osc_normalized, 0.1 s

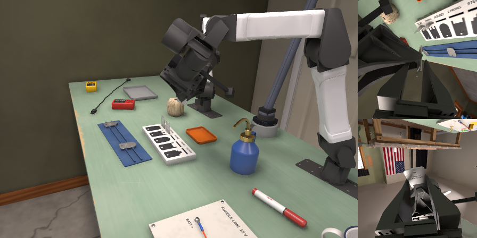R 346 -56 188, 85 49 -20, -52 82 -22, 34. L 352 -44 193, -3 -75 -66, 78 39 -49, 28. Camera 748 534 423, -50 -76 -40, -84 54 3

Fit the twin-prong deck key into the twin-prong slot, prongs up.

[0.000, 0.000, 0.000, 0.000, 0.000, 0.000, 0.36, 0.008, -0.005, 0.003, -0.005, -0.009, 0.003, 0.24]
